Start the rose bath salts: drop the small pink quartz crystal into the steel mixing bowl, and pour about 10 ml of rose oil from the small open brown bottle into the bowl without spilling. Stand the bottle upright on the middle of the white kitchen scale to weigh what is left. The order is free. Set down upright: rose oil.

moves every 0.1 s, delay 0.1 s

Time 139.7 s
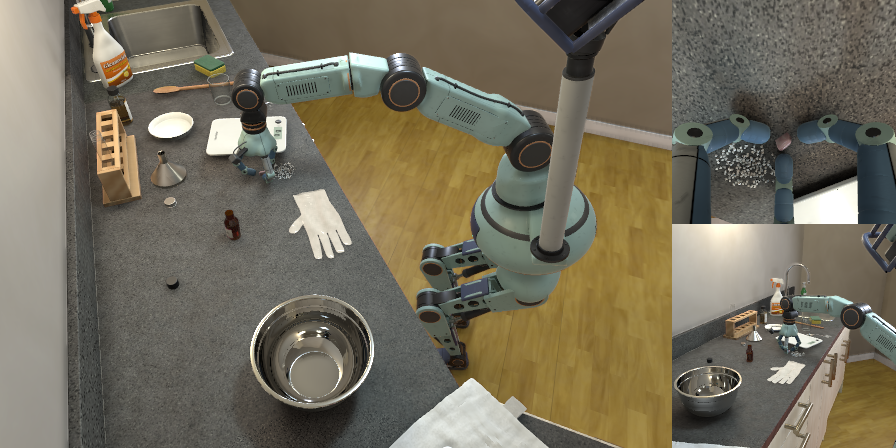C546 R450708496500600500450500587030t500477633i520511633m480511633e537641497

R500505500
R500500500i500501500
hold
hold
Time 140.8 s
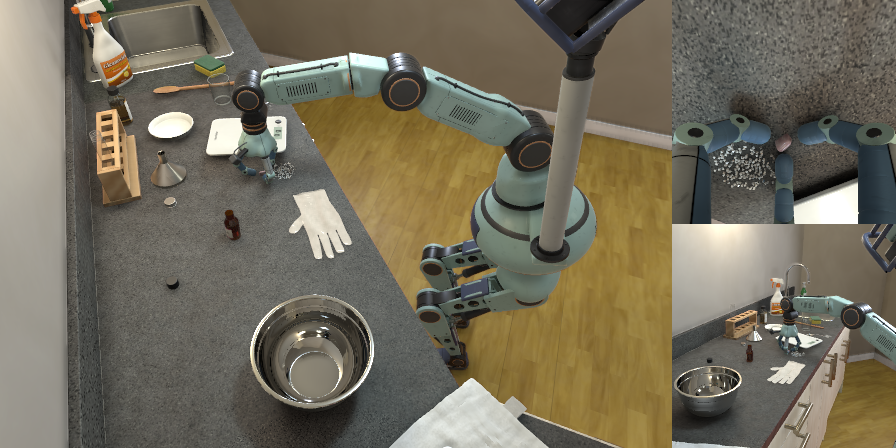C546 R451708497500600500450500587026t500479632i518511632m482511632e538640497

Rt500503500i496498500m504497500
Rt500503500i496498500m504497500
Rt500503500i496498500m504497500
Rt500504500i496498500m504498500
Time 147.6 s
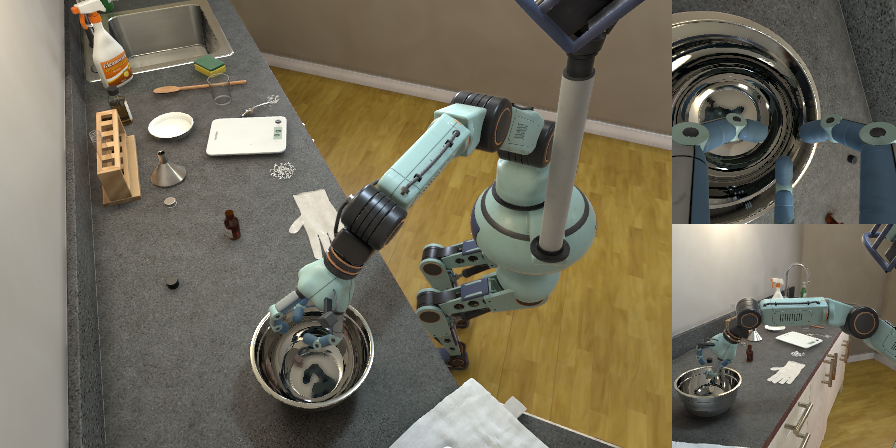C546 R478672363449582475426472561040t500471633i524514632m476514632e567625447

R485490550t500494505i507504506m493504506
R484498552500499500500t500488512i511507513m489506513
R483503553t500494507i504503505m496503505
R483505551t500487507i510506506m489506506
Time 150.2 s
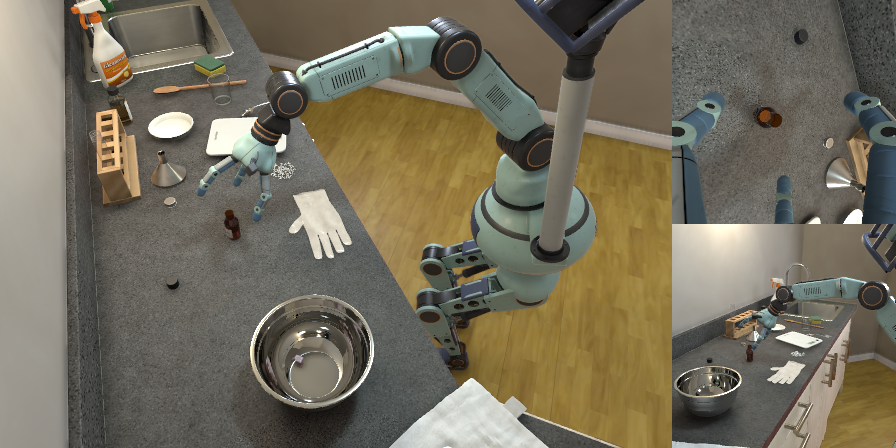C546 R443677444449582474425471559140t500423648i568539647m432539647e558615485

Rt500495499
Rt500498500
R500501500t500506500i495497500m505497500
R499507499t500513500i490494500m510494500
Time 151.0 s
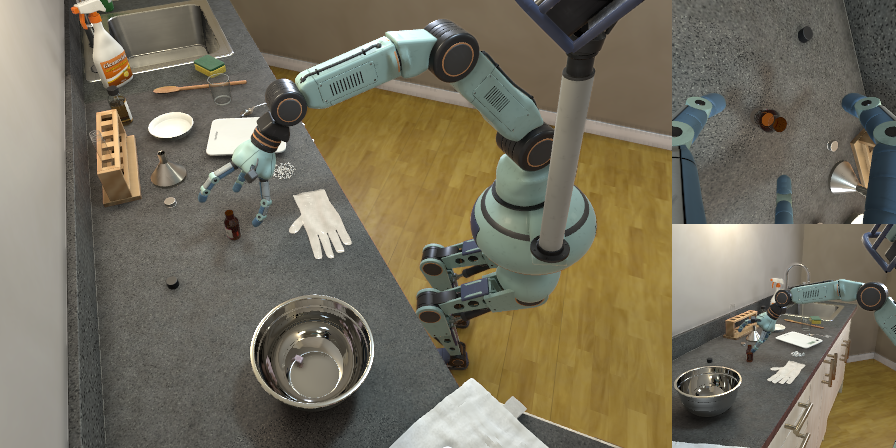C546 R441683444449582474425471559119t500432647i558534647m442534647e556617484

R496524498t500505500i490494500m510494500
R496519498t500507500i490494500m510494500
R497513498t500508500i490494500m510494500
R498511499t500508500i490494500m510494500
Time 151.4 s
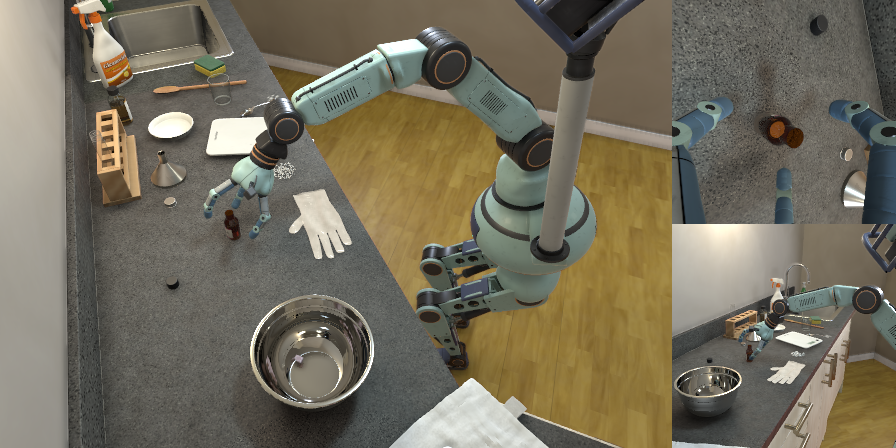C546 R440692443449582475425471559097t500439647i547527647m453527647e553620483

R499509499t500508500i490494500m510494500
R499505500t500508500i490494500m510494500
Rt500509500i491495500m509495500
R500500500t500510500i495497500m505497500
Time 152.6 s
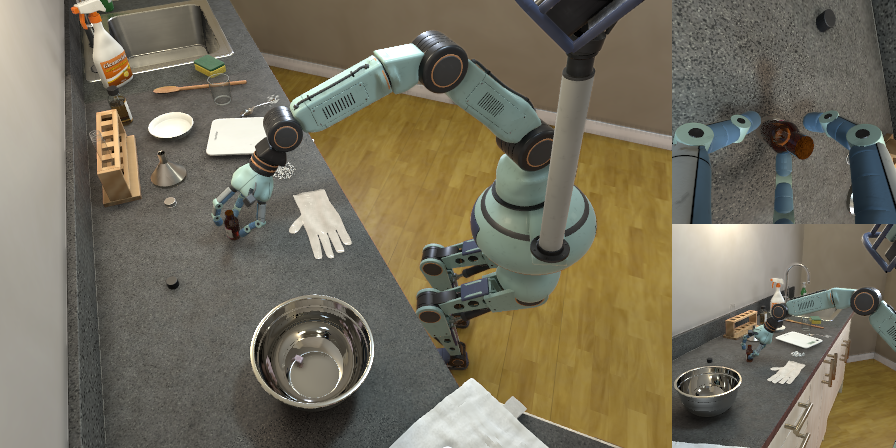C546 R439696442449582475425471559046t500466647i526515647m474515647e552621483

Rt500505500i496498500m504498500
Rt500505500i496498500m504498500
Rt500505500i496497500m504497500
Rt500505500i496498500m504497500
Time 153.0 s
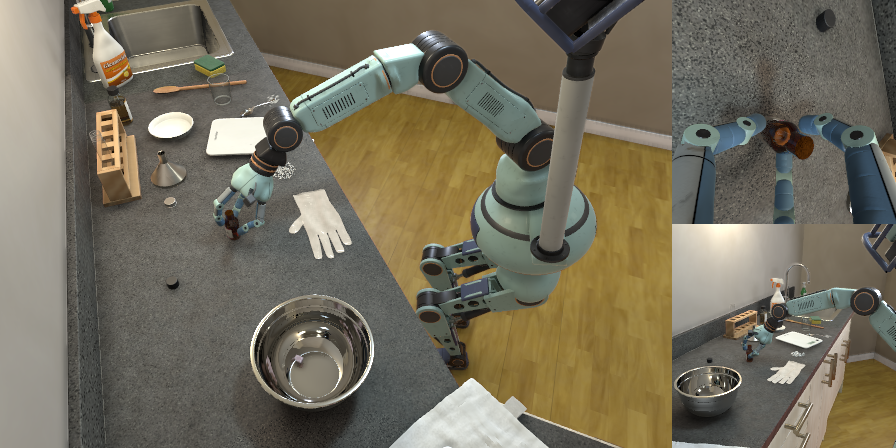C546 R439696442449582475425471559035t500472647i521512647m479512647e552621483

Rt500505500i496498500m504497500
Rt500502499i496498498m503498498
Rt500507497i490494495m510495495
Rt500511495i484491492m515491492
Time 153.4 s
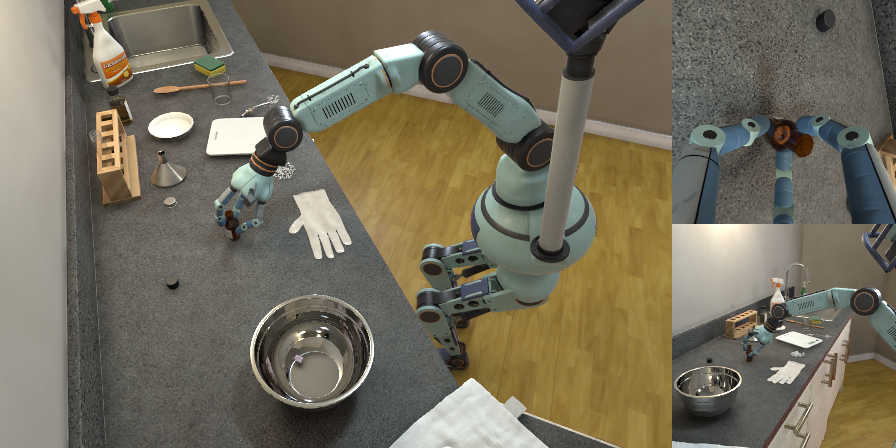C546 R439695442449582475425471559031t500475647i520511647m480511647e552621483

Rt500513494i484491491m517491491
Ri484491492m516491492
Rt500512495
hold
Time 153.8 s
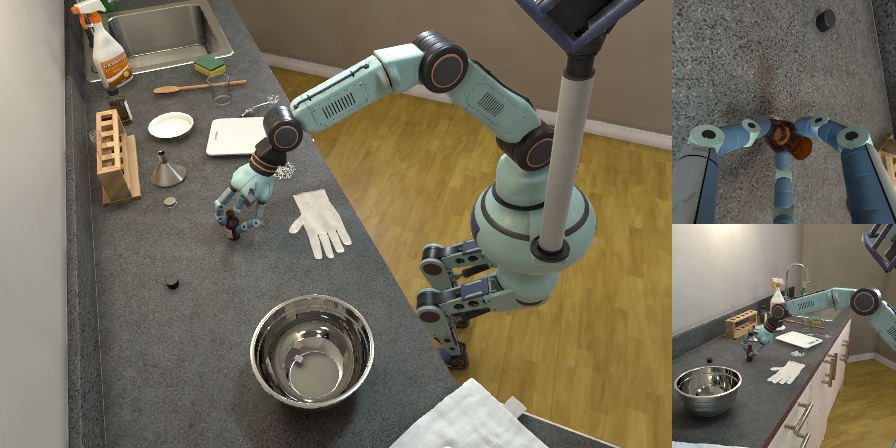C546 R439696442449582475425471559028t500476646i518510646m481510646e552621483

hold
R501495499500500499500
R502488497500500497500
R506480490500500496500
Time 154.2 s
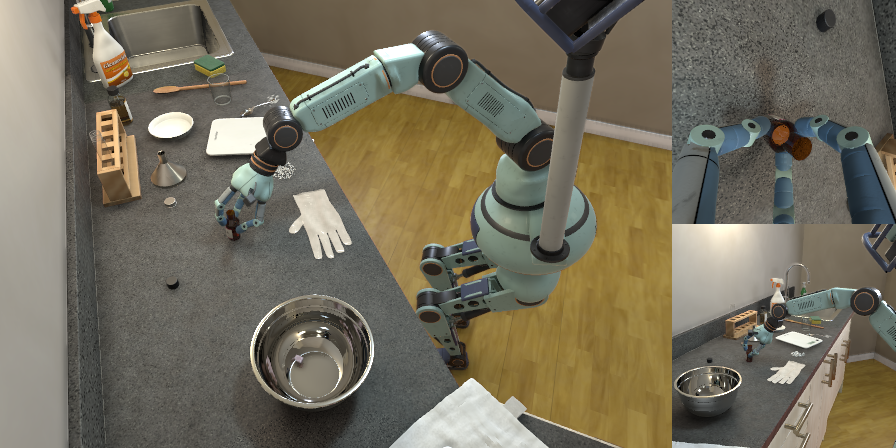C546 R440694442450583475424472559028t500476646i518510646m481510646e552621482

R512475481499499495500
R519476469496499494500
R525480460493499494500
R527483456491498495500
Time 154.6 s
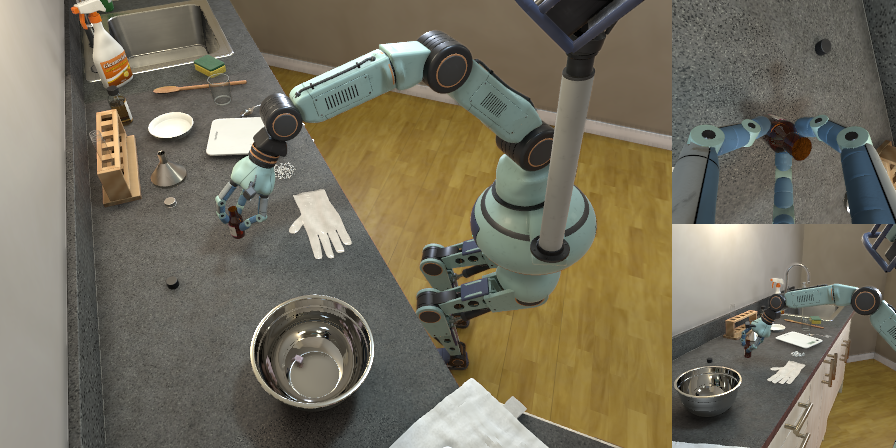C546 R446685432457585471422480559028t500476646i518510646m481510646e555619479

R527482456490498494500
R526478459488498493500
R525474460487498493500
R523471462486497492500
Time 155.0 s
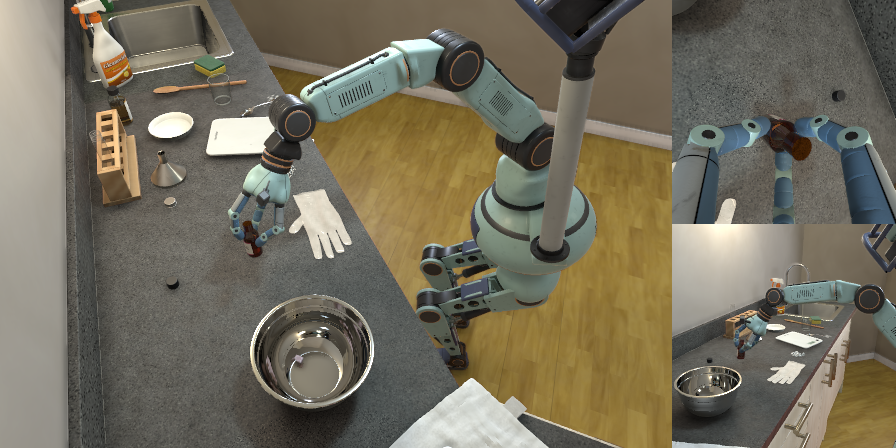C546 R457676413465583456419497559028t500476646i518510646m481510646e559616476

R521471462486497491500
R521476462486498491500
R523482459485498491500
R525489456485498492500
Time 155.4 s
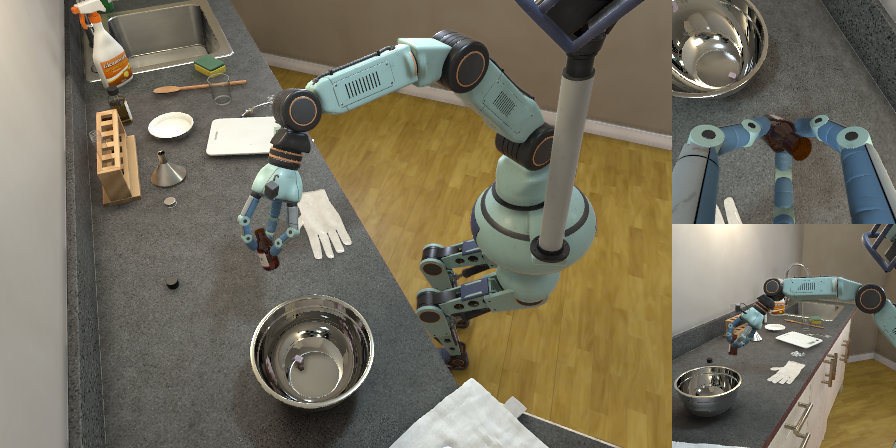C546 R467664395476575439419519555028t500476646i518510646m481510646e560616473

R525496455486499492500
R526503454486499492500
R525507455487499492500
R526511454487499492500
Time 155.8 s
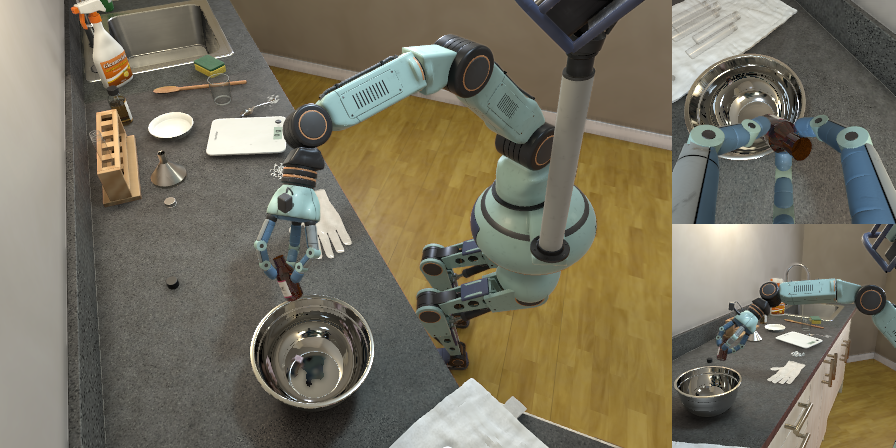C546 R478663374485563424421539548028t500476646i518510646m481510646e561617468

R526513455486500492500
R524513457485500491500
R521510463485500490500i486491493m517492492
R516509472485499491500
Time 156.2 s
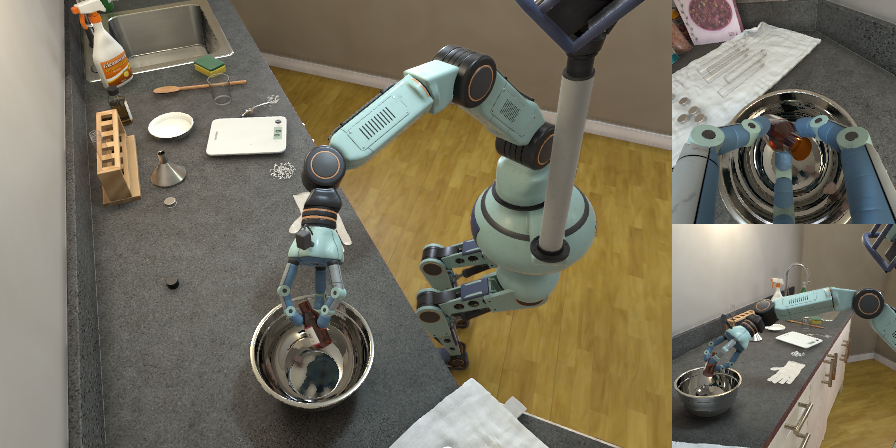C546 R489668355493548412428558538028t500476646i518510646m481510646e560621462

R511506481485499492500
R506504490488500493500
R502501496493500495500
R501500499496500498500
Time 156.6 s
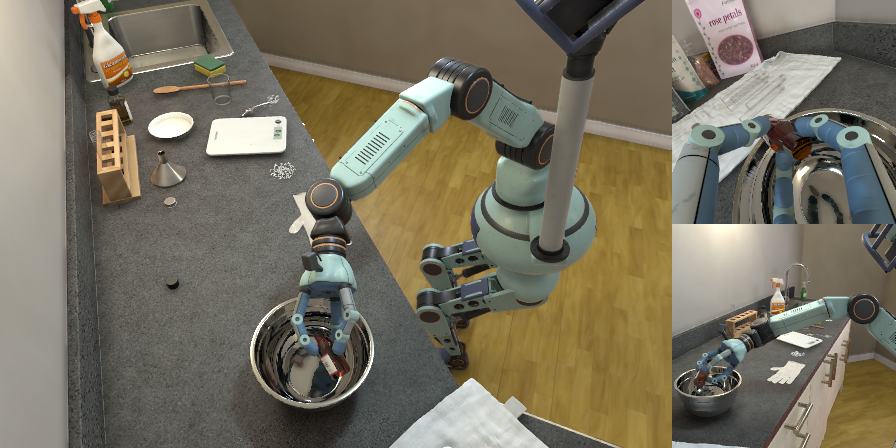C546 R493670347497531405435571525028t500476646i518510646m482511646e559624460

hold
hold
hold
hold
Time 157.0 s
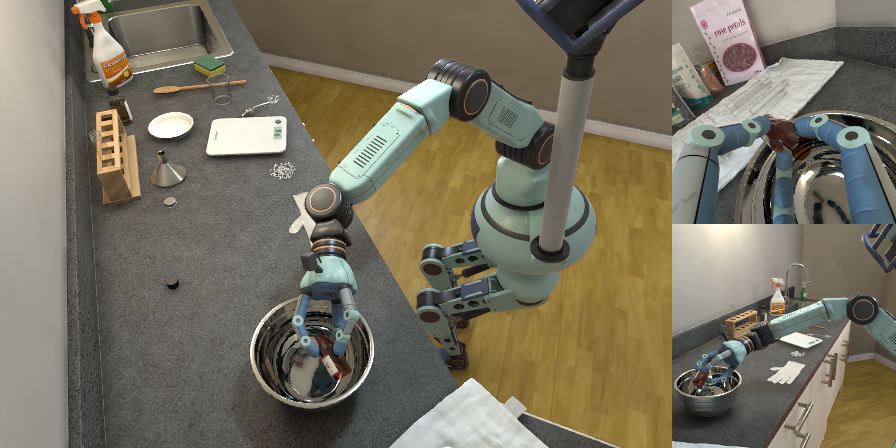C546 R493670347497529404435572524028t500476646i518510646m482511646e559624460

hold
hold
hold
hold
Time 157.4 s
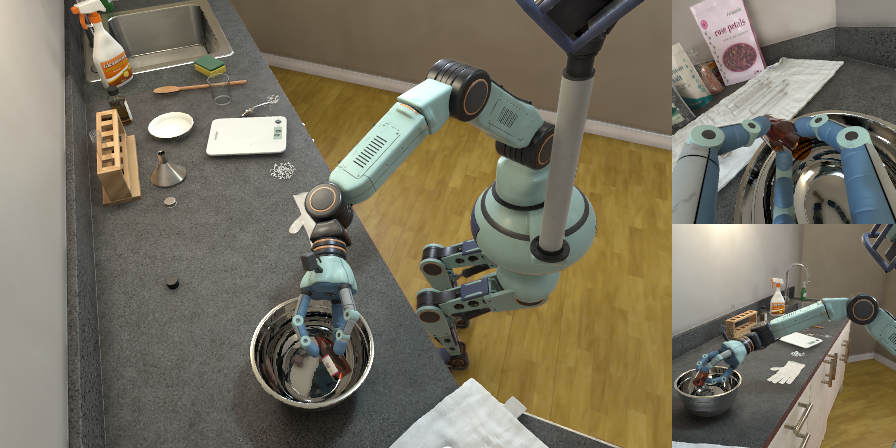C546 R493670347497529404435572524028t500476646i518510646m482511646e559624460

R500499500498500498500
R500499500495500496500
R500498500491500494500
R500497499487500492500
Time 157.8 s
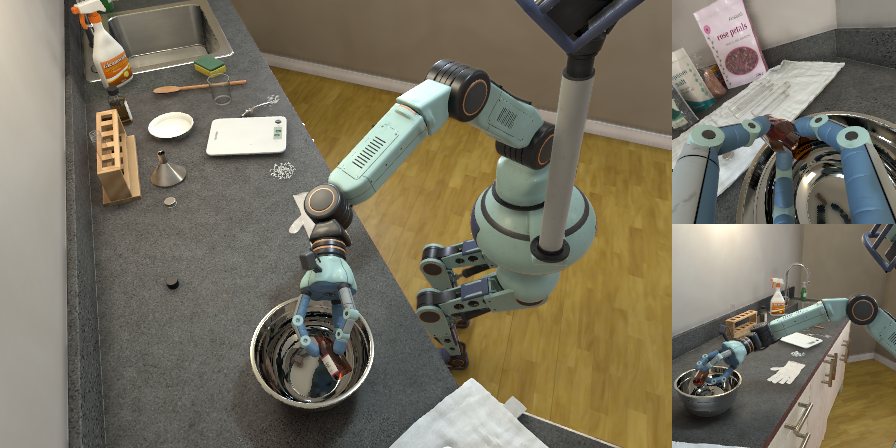C546 R493669347498524403438576520028t500476646i518510646m482511646e557625460

R500497499486500491500
R500498500486500491500
R500498501488500493500
R500498500491500495500
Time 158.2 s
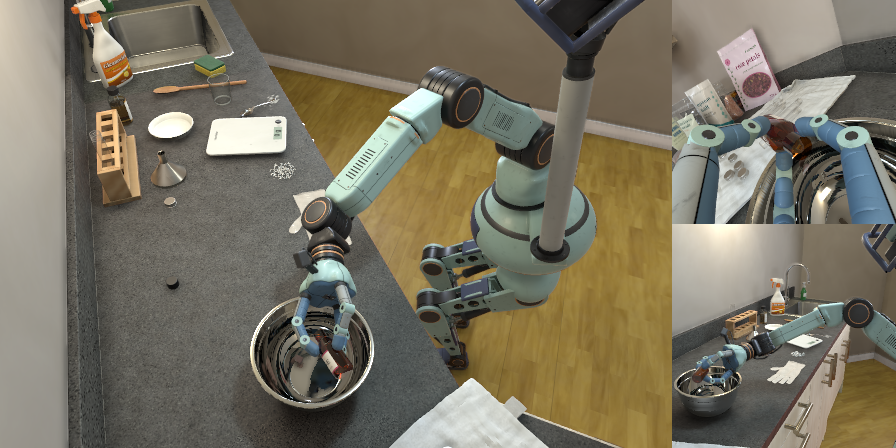C546 R493667347500504400448586504028t500476646i518510646m482511646e555628459

R500499500494500496500
R500499500496500497500
hold
hold
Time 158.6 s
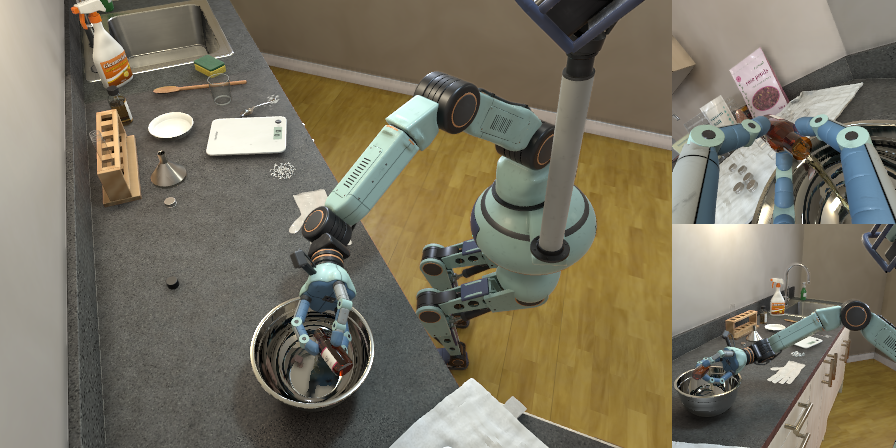C546 R493667347500496400453588496028t500476646i518510646m482511646e554630458

Ri485492493m516491492
hold
hold
hold
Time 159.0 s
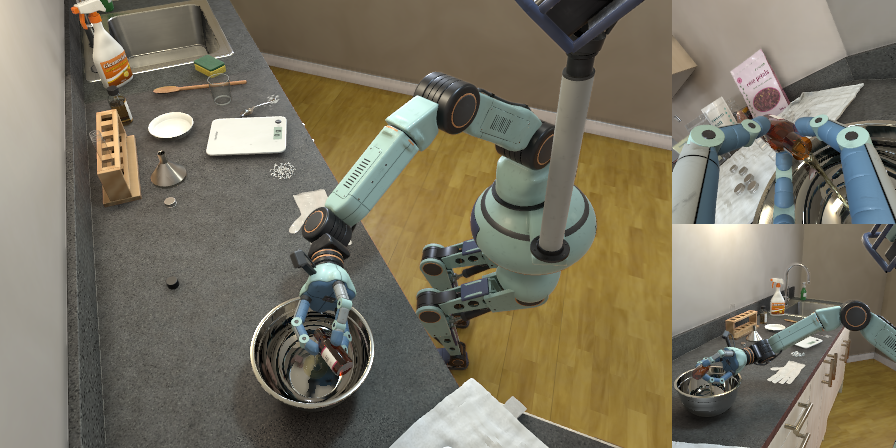C546 R493667347500496400453588496028t500476646i518510646m481511646e554630458

hold
hold
hold
hold
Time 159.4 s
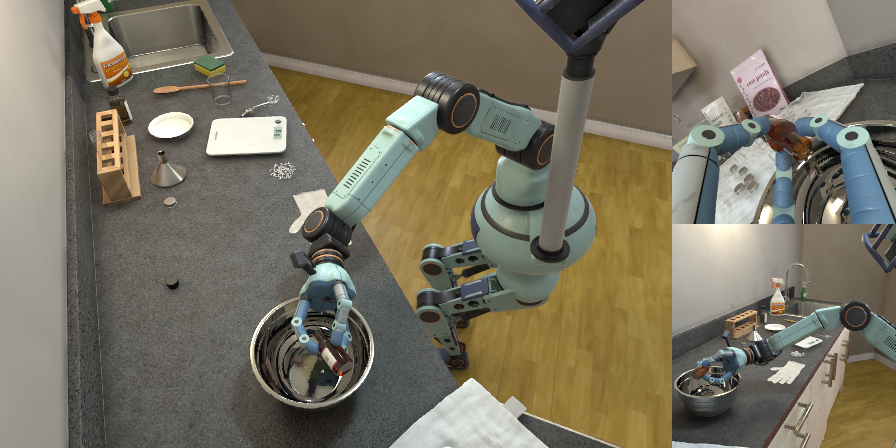C546 R493667347500496400453588496028t500476646i518510646m481511646e554630458

R500500500502500502500
R500501500505500503500
R500501500508500505500
R500502500512500508500
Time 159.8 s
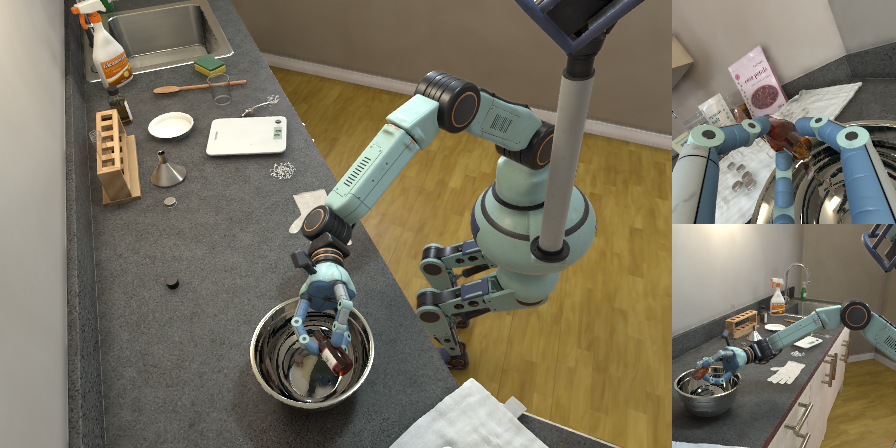C546 R493667347500501400450587501028t500476646i518510646m481511646e555628459

R500503500515500509500
R500503501516500510500
R500502501516500510500
R499501501515500509500
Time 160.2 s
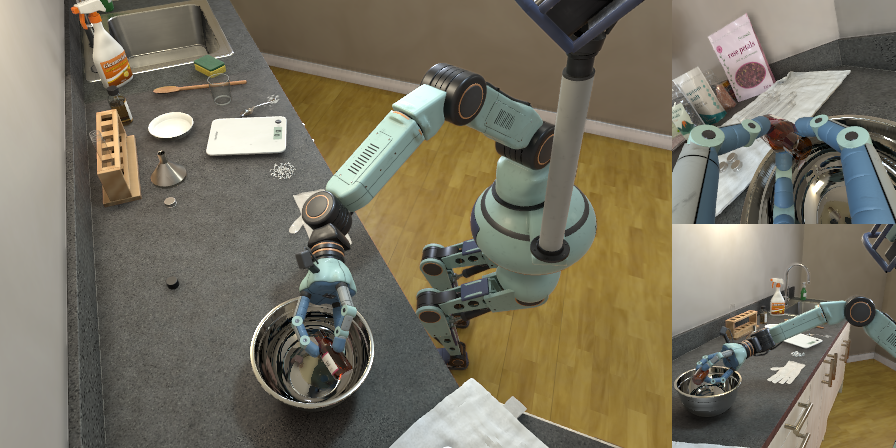C546 R493669347498525403437575521028t500476646i518510646m481511646e558624460

R499500501512500508500
R499500501509500506500
R500500500505501503500
R500500500502500501500
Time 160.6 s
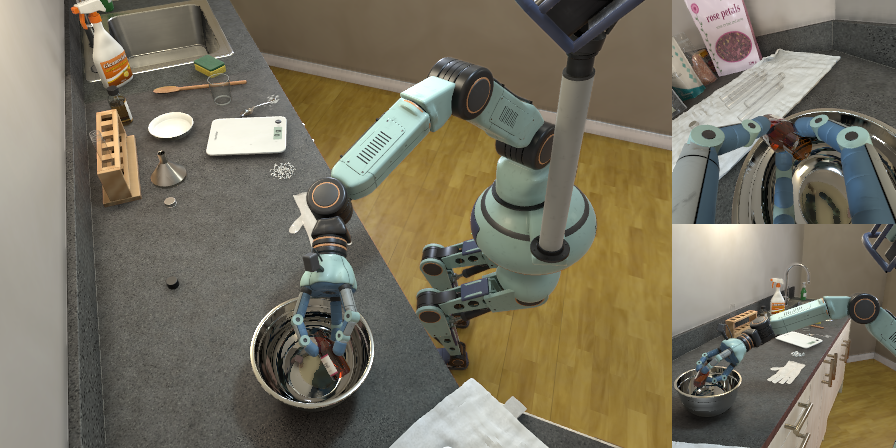C546 R493670347496538407431566530028t500476646i518510646m481511646e560622459

hold
R500499500500500500500
hold
hold
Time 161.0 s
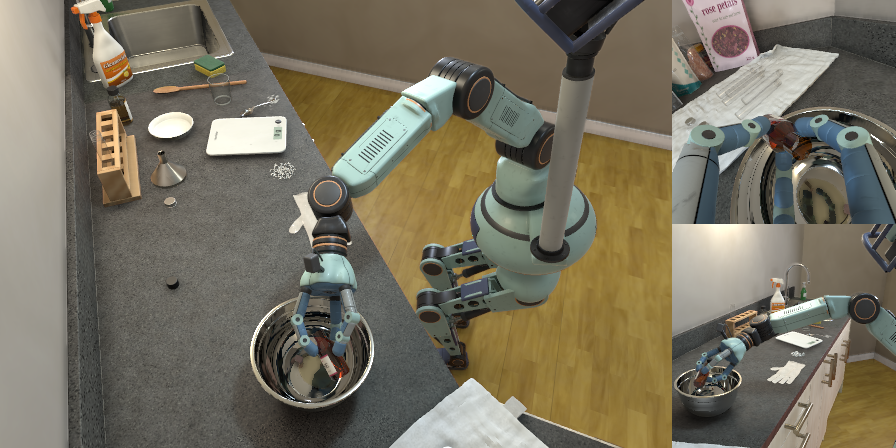C546 R493670347495539408431566531028t500476646i518510646m481511646e560622459

hold
hold
R500500500
hold
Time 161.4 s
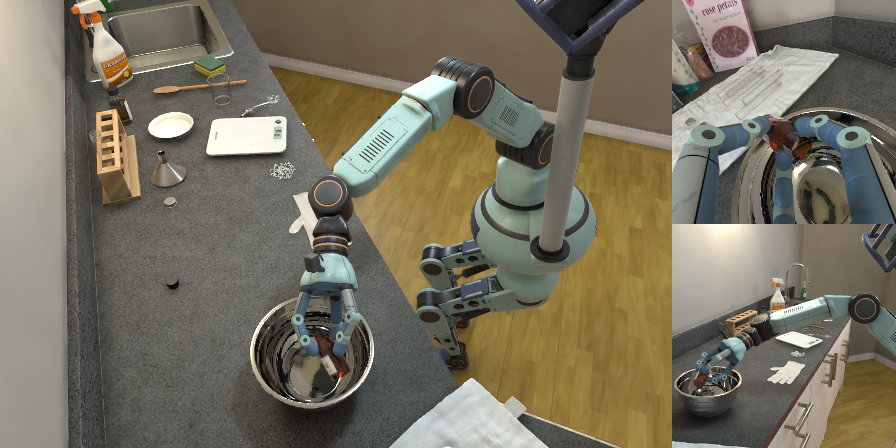C546 R493669347495539408431566531028t500476646i518510646m481511646e560622459

hold
hold
hold
hold
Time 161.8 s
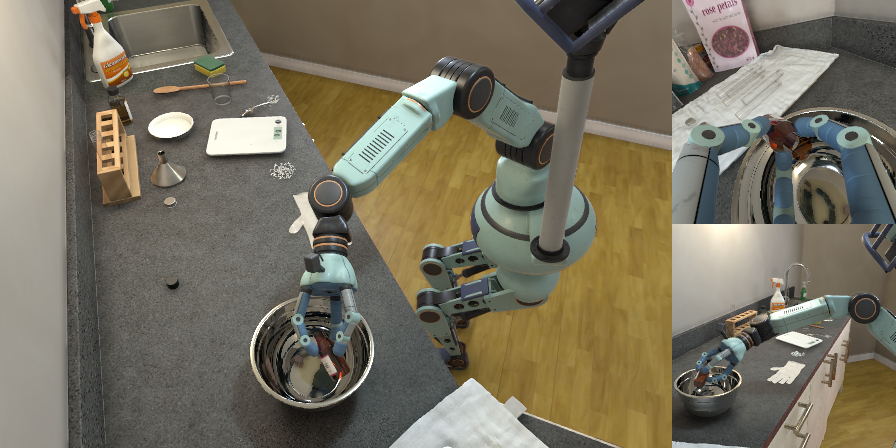C546 R493670347495539408431566531028t500476646i518510646m481511646e560622459

hold
hold
hold
hold
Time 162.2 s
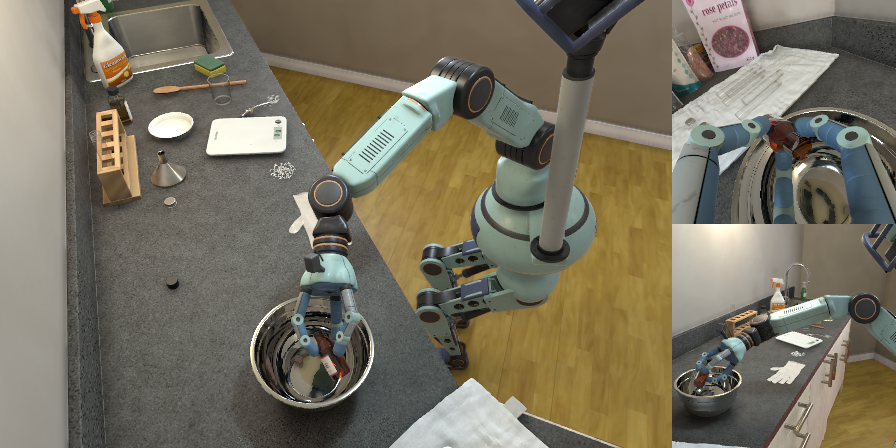C546 R493670347495539408431566531028t500476646i518510646m481511646e560622459

hold
hold
hold
hold
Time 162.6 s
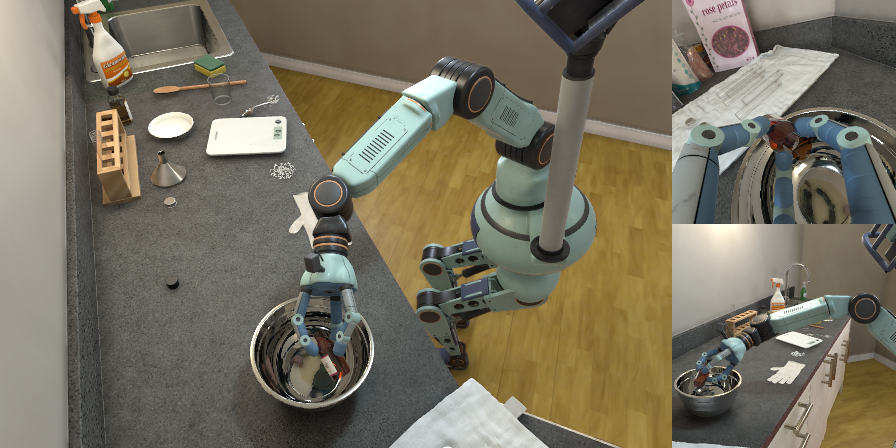C546 R493670347495539408431566531028t500476646i518510646m481511646e560622459

hold
hold
hold
hold
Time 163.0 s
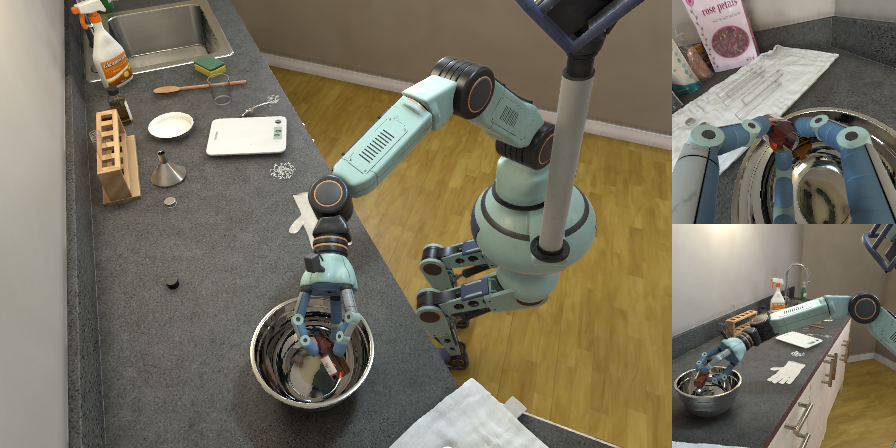C546 R493670347495539408431566531028t500476646i518510646m481511646e560622459

hold
hold
hold
R498498506502500501500
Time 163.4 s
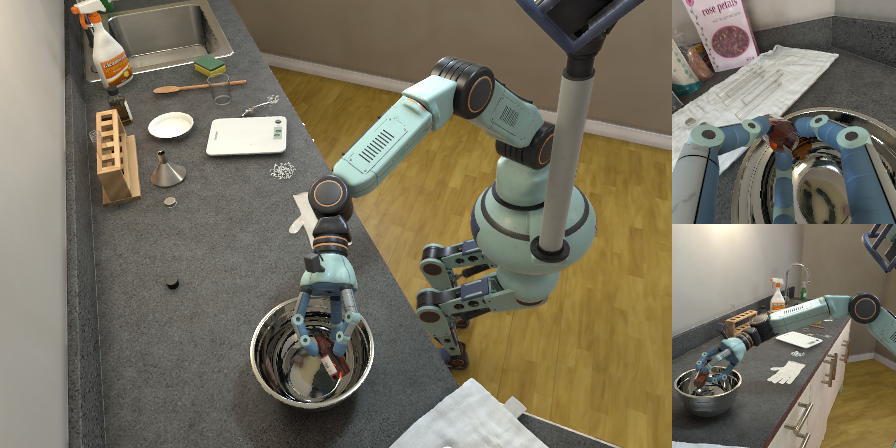C546 R493670347495539408431566531028t500476646i518510646m481511646e560622459

R495495514505501503500
R492491525509502505500
R489489534512502506500
R485487540513502508500
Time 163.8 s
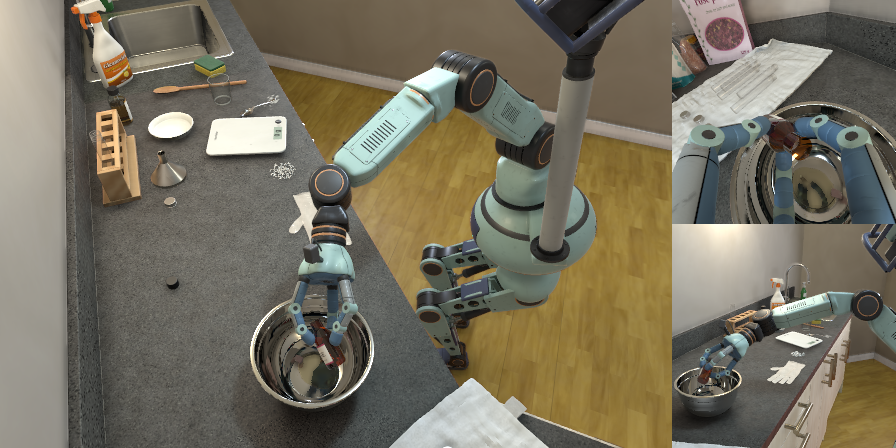C546 R490667355492547412428558538028t500476646i518510646m481511646e562617464

R484486543515502508500
R484487544516503508500
R484489544515503508500
R484491545515503508500
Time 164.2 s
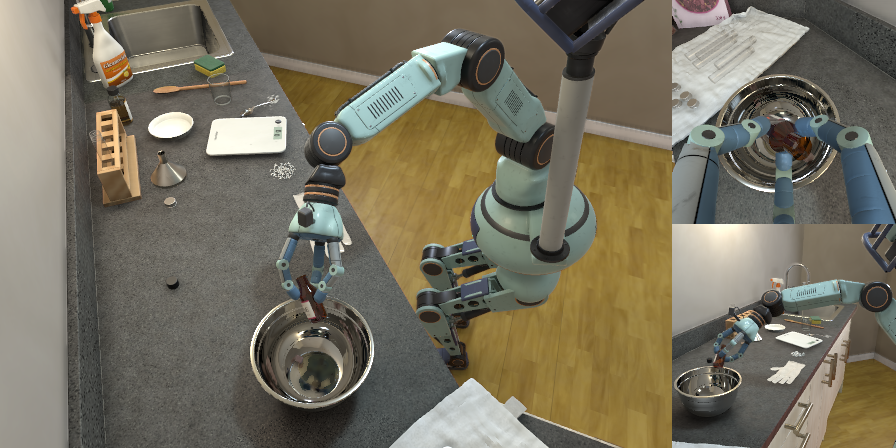C546 R484662374482563424424540551028t500476646i518510646m481511646e566611472

R484492546516503508500
R484493546516504507500
R483495546515504507500
R483499547515504507500
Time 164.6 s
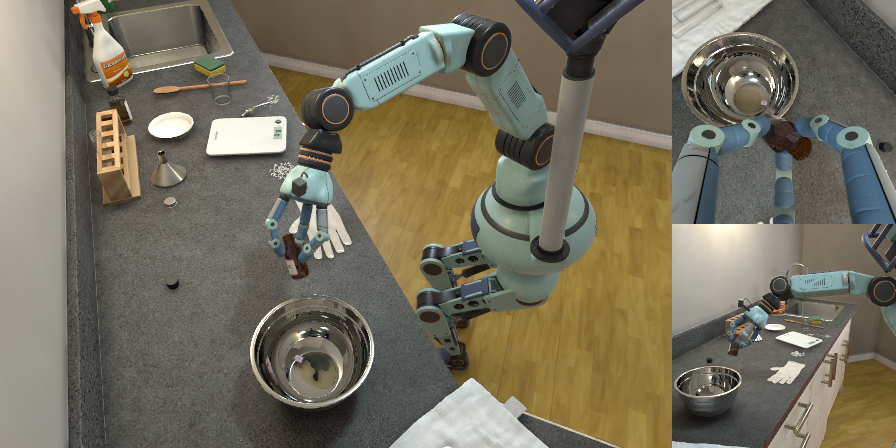C546 R476659395471576441424519562028t500476646i518510646m481511646e569607477

R483502547514505507500
R483506548514506506500
R483508547514506505500
R483511547513506504500
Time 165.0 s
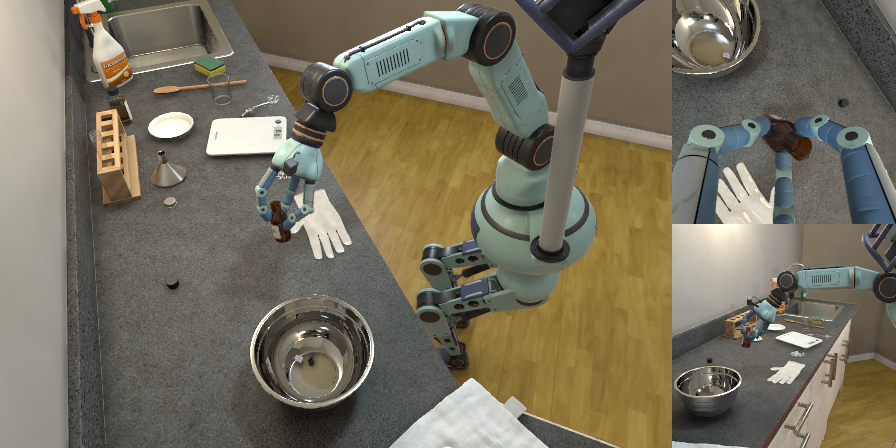C546 R469660416460583460428499569028t500476646i518510646m481511646e571605482

R483512547511506504500
R483512549510506504500
R483511549508506503500
R484510548507506502500
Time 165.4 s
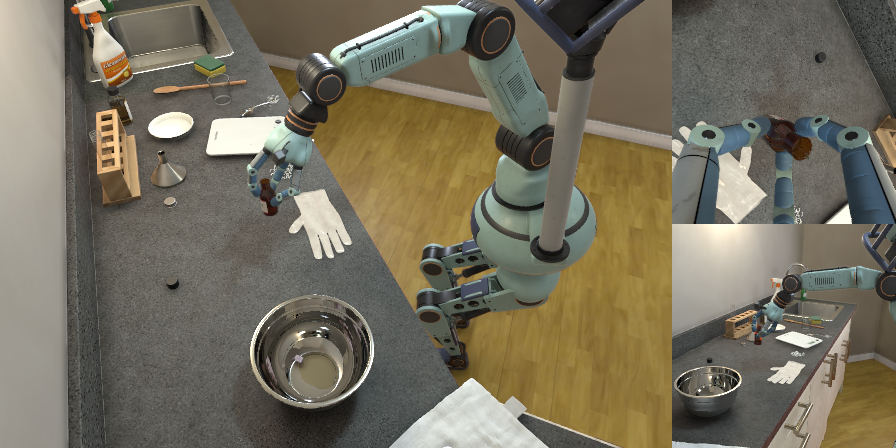C546 R462665437453585477434484573028t500476646i518510646m481510646e571604486

R484509550506507502500
R484508550505507502500
R485508550504507501500
R485507550503507501500
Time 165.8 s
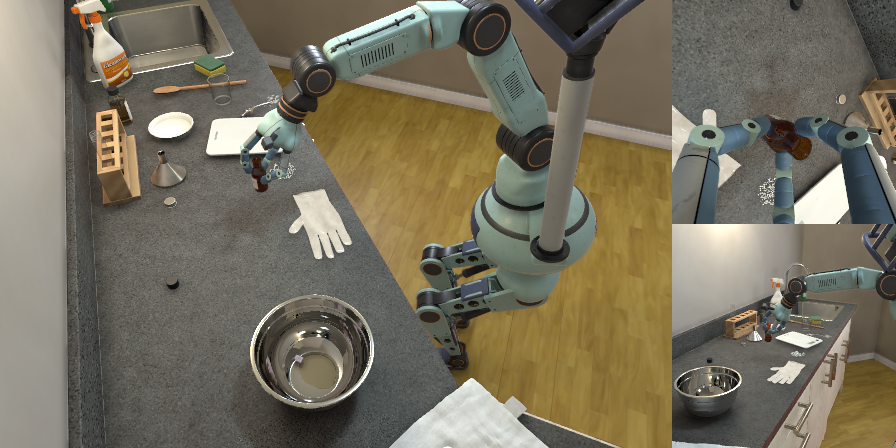C546 R455669460449585488442476578028t500476646i518510646m481511646e570605491

R485506550502506501500
R485506551501506500500
R485506550501507500500
R485506550501507500500
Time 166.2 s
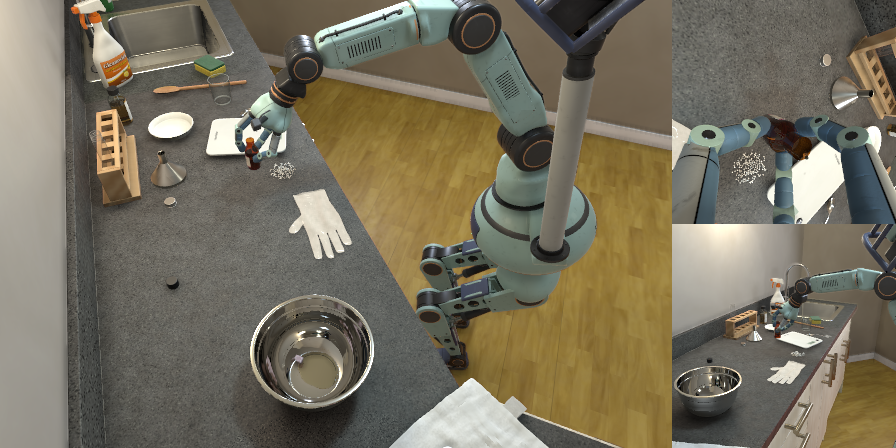C546 R449672482448585495449474582028t500476646i518510646m481510646e567607496

R485507551500507500500
R485507551500507500500
R485508551501506500500
R485509550501506501500
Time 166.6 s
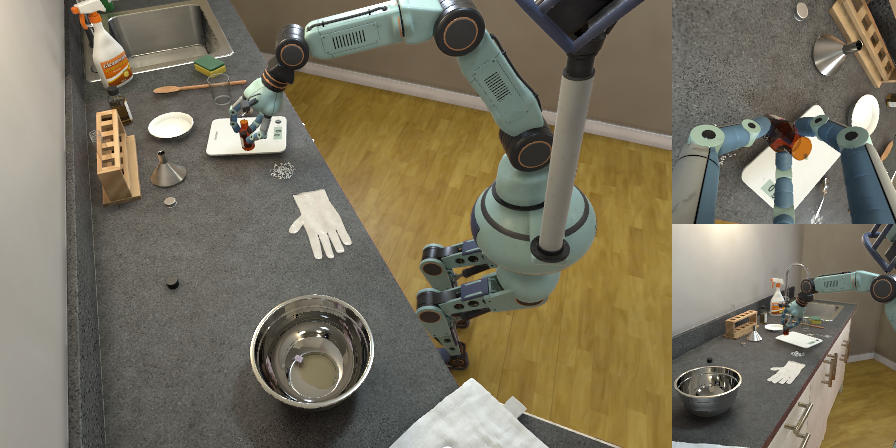C546 R443675505448586500458475587028t500476646i518510646m481510646e561611502

R485511550500506501500
R485514547500505500500
R485517545501505500500
R488519535
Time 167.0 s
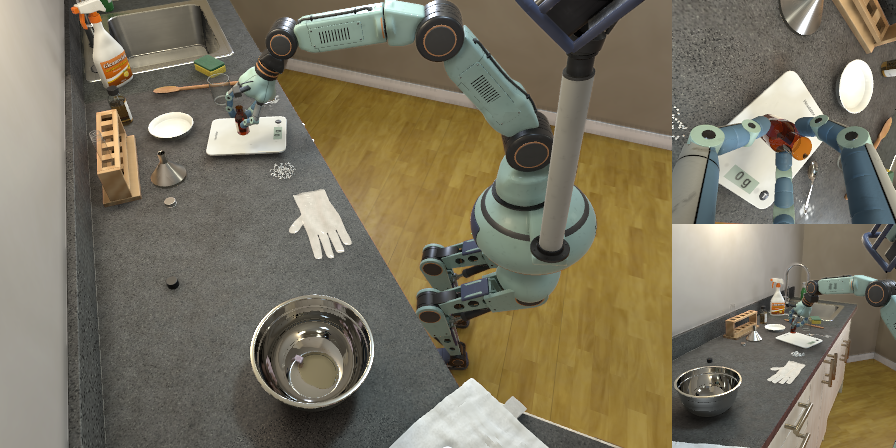C546 R437681526449586504465474590028t500476646i518510646m481511646e554619509

R492519524500502500500
R496516513
R498513505500501501500
R500508501
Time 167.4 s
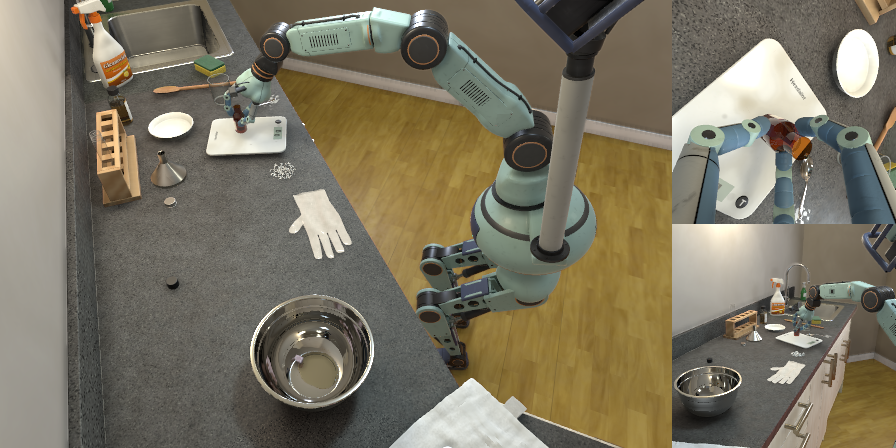C546 R434688536449586506468474591028t500476646i518510646m481511646e550624512

hold
hold
R500500500i486491493m516490492
R500502500
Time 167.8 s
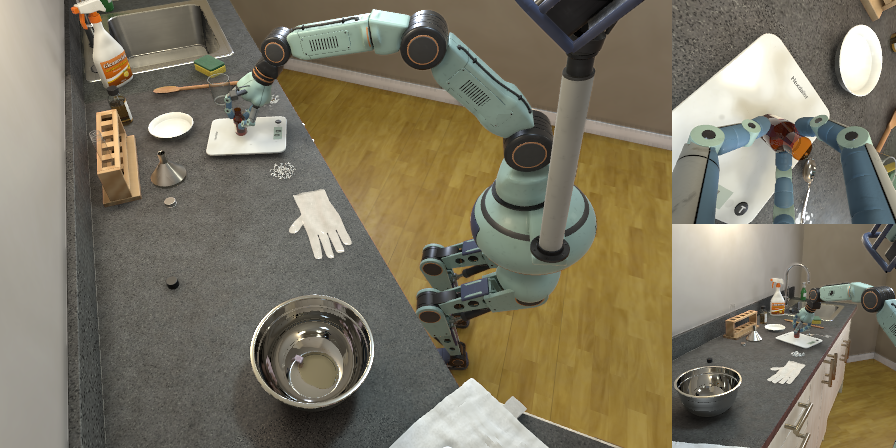C546 R434689536448585506468474591028t500476646i518510646m481510646e550624512

R500504500
R500505500
R500506500
R500506500
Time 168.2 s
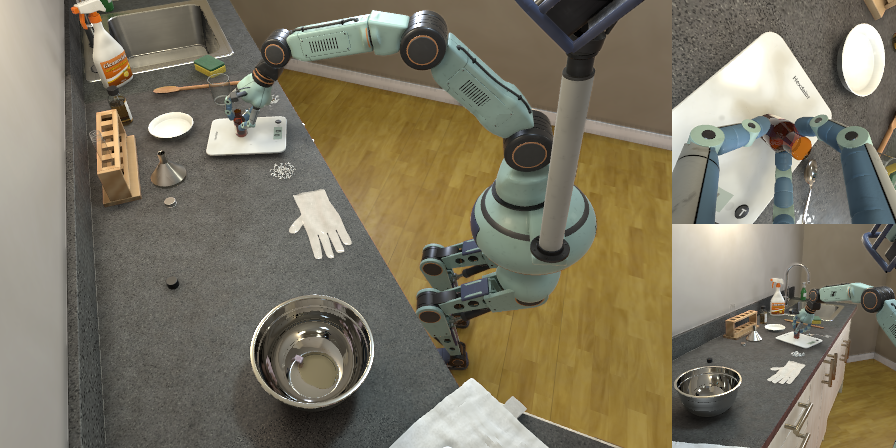C546 R434691536448585506468474591028t500476646i518510646m481510646e550624512

R500499500
hold
hold
hold
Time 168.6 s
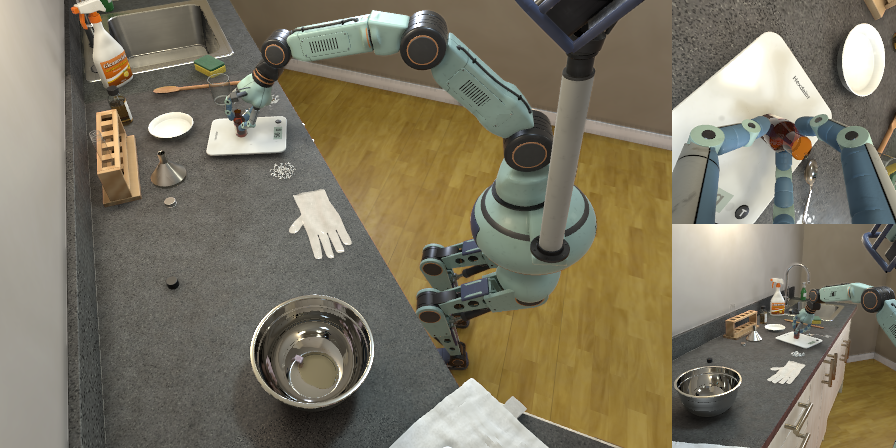C546 R434691536448585506468474591028t500476646i519510646m482510646e550624512

hold
hold
R500500500t500506498i492496497m508495496
Rt500501500i499500500m501500500
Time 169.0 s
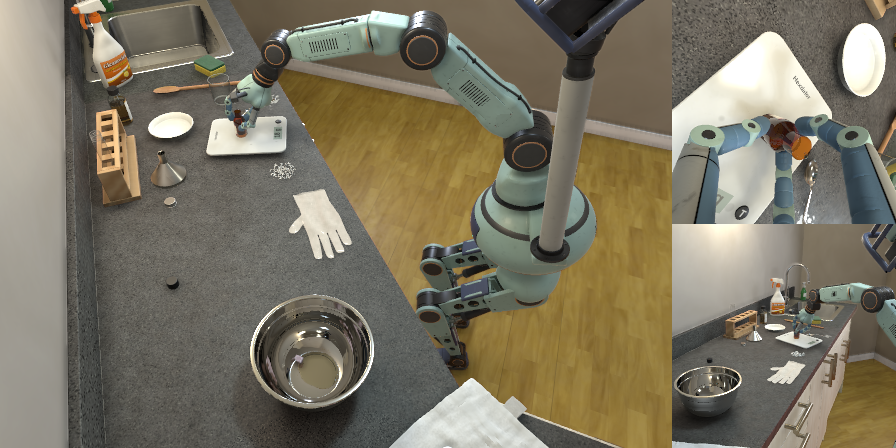C546 R434691536448585506468474591028t500476646i519510646m482510646e550624512

Rt500498500i502501500m498501500
Rt500496500i504502500m497502500
Rt500489500i511506500m489506500
Rt500485500i514509500m485509500
